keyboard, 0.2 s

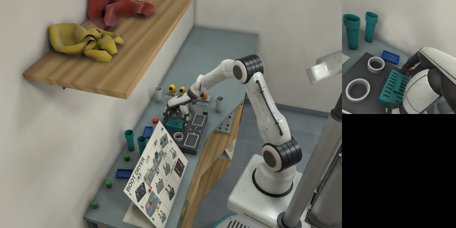R 3 1203 1252, -6 98 -19, -95 1 31, 57, tips 21 15 177, 21 122 178, 9 64 89, -14 61 80, -31 60 72. Base. Camera 1283, -1 67 74, 100 2 0

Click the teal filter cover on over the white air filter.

> x13 thumb -2 -28 3 index -2 27 1
